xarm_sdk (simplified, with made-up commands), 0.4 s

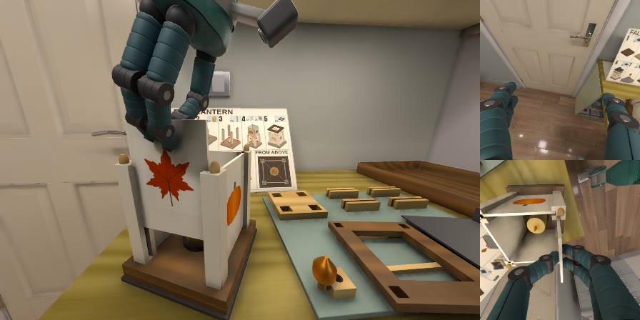R 372 76 203, 7 37 -93, -96 27 4, 0, tips 0 -7 145, 12 8 147, -12 8 146. L 318 472 316, 75 15 -64, 21 -98 1, 126, tips 0 75 145, 12 -74 147, -12 -74 147. Base. Head 0 14. Camera 201 0 215, 97 0 -24, 0 -100 0
right.set_servo_cartesian([371.8, 75.6, 203.4, 177.7, 21.7, -106.6])
right.set_gripper_position(0)
right.move_thumb(0.0, -7.0, 145.3)
right.move_index(11.5, 8.1, 146.9)
right.move_middle(-11.5, 8.2, 146.0)
left.set_servo_cartesian([318.1, 472.1, 316.3, 179.0, -50.3, 12.8])
left.set_gripper_position(850)
left.move_thumb(0.0, 75.1, 145.4)
left.move_index(11.5, -74.1, 146.5)
left.move_middle(-11.5, -74.1, 146.5)
base.move(0.0, 0.0, 0.0)
head.move(-0.1, 14.0)

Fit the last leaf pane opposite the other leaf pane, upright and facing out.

right.set_servo_cartesian([372.6, 75.6, 158.7, 177.7, 21.8, -106.6])
right.move_thumb(0.0, 13.2, 133.9)
right.move_index(11.5, -9.9, 137.9)
right.move_middle(-11.5, -8.5, 137.2)
left.set_servo_cartesian([318.2, 472.0, 316.3, 179.1, -50.3, 12.7])
base.move(-0.2, 0.2, 0.0)
